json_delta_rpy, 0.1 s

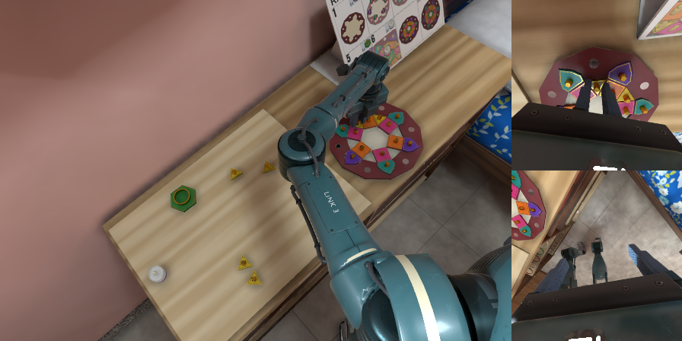R 371 -189 1053, 0 0 -100, 0 -100 0, 110. L 575 131 851, 0 -1 -100, 32 -95 1, 20. Base. Camera 45 357 1668, 44 8 -89, -5 -99 -11

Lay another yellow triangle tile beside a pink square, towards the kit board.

{"left": {"position": {"x": -0.5, "y": 1.0, "z": 8.3}}}
